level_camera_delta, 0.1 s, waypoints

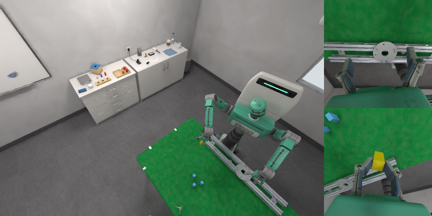R 444 1351 633, 1 100 0, 0 0 100, 26. L 834 1364 296, 0 100 0, -79 0 62, 116. Base. Camera 1582, 2 79 62, 100 -3 0

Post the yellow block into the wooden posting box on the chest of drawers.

R501499500499500500474 L501500500500500500500 B426452475
